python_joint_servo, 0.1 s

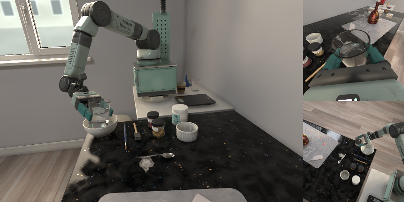R joints 46 65 -2 90 86 72 14, 513 -281 149, 73 59 -34, 67 -72 20, 79. Camera 1116 -165 416, -93 12 -36, 14 99 -4
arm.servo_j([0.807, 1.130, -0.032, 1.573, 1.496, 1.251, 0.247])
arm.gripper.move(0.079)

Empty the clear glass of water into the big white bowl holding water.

arm.servo_j([0.884, 1.147, -0.050, 1.539, 1.475, 1.295, 0.161])
arm.gripper.move(0.069)
